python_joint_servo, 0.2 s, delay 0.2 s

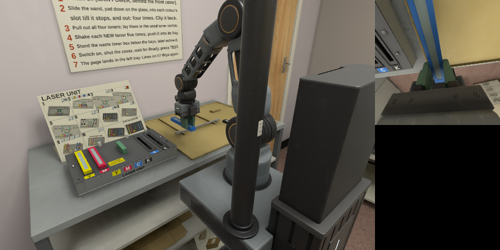R joints 0 5 129 -1 46 0, 390 0 121, 0 -1 -100, 1 -100 1, 25. Torso joints 496. Base. Camera -308 491 495, 75 -52 -40, -59 -81 -4
arm.servo_j([-0.004, 0.090, 2.255, -0.010, 0.798, 0.006])
arm.gripper.move(0.025)
torso.move(0.496)
base.move(0.000, 0.000, 0.000)

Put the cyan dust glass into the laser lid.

arm.servo_j([-0.286, 0.185, 2.136, -0.001, 0.819, 0.280])
arm.gripper.move(0.017)
